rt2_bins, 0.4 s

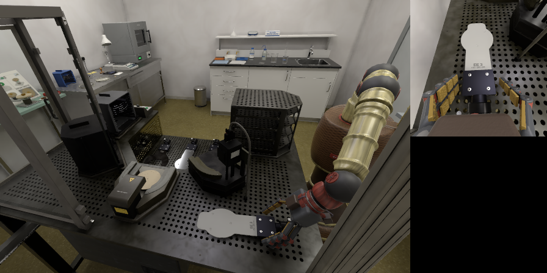R 941 -20 265, 34 -45 -82, -80 -60 0, 104. Base. Camera 1326 110 882, -55 -62 -55, -73 68 -4

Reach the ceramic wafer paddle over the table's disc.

0 128 128 128 127 127 128 135 128 128 128
